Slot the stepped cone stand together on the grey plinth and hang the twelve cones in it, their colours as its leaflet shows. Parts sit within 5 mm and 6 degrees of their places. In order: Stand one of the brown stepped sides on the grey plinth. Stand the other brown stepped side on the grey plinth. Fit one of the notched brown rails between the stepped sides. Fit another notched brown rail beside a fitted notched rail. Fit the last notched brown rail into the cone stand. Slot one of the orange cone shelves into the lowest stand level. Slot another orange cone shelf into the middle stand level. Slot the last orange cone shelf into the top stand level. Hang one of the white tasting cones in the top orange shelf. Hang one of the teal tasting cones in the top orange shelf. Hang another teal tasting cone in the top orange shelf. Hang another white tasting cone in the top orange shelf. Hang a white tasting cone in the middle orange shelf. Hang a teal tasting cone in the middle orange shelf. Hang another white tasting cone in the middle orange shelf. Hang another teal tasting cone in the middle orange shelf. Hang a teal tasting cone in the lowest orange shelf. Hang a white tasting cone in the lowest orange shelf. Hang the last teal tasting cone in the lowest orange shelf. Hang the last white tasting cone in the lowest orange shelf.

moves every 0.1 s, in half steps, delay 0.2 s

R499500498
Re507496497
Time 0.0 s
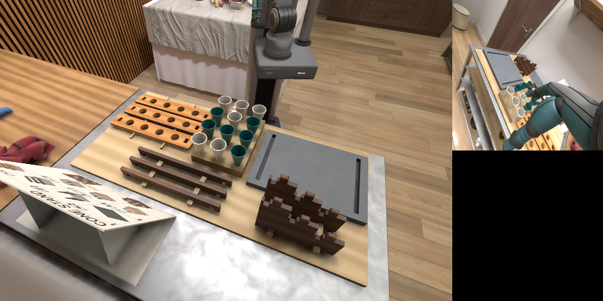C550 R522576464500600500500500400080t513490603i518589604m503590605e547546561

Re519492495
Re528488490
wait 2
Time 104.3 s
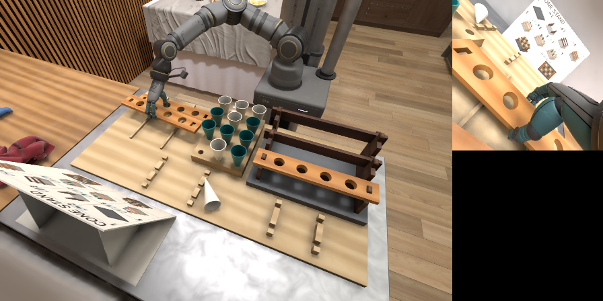C550 R437638417500600500453500412054t513504605i517571605m503572605e505577492

R547378478
R571394467502498499500
R588410461
R604436453
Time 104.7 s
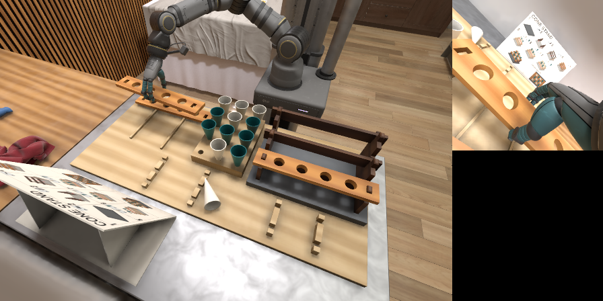C550 R442616414500600500453500412054t513504605i517571605m503572605e511567491

R613454449500498500500
R620474444
R622488444500496500500
R622496444
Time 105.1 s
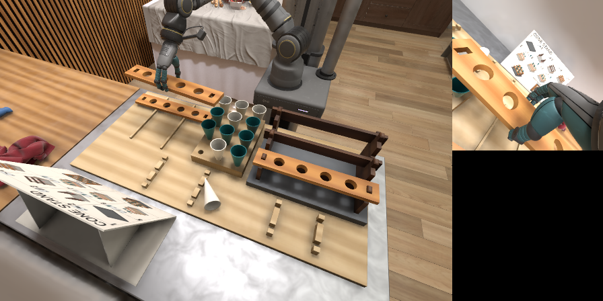C550 R460605406499600500454500411054t513504605i517571605m503572605e521556491

R623498446499496498500e545464490
R625498445499496498500e544468486
R625498445e544470479
R624500443e546468474
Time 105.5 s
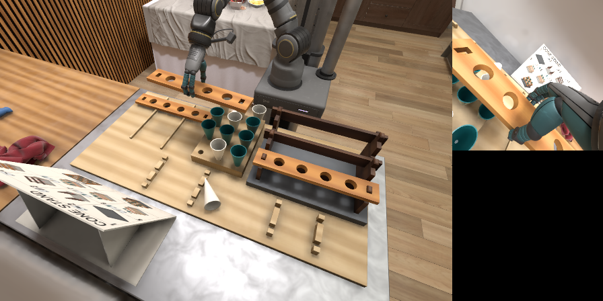C550 R482604396499600500456500410054t513504605i517571605m503572605e530549489

R622500444500498500500
R622498444500496500500
R623498446
R623498446499496498500
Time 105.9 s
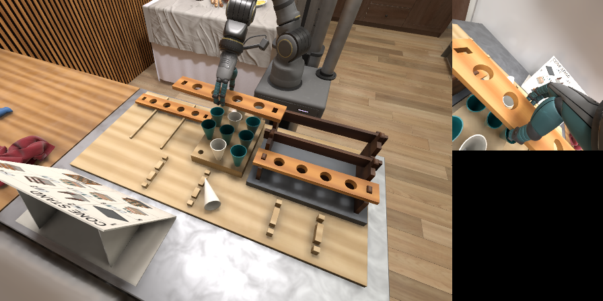C550 R504604386499600500457500410054t513504605i517571605m503572605e538543483

R623498446e538482458
R622498444499496498500e538486454
R622498444e541486450
R622498444500496500500
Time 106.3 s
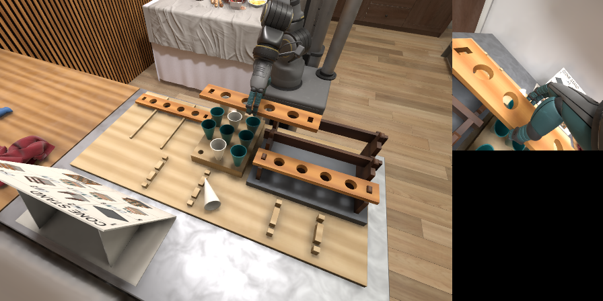C550 R526603376499600500459500409054t513504605i517571605m503571605e546539476

R623498446
R623504446
R617514448499498498500
R600544454499496498500
